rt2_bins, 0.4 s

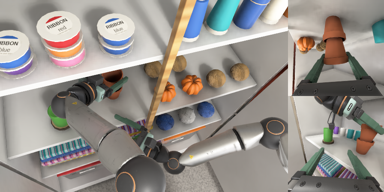R 545 157 897, 76 64 -14, 65 -76 1, 80. L 696 96 974, 54 -72 -43, 80 60 0, 68. Camera 284 214 1578, 44 -26 -86, -35 -93 11

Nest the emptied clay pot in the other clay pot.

0 128 128 128 128 128 128 1 128 128 108 128 128 128 71
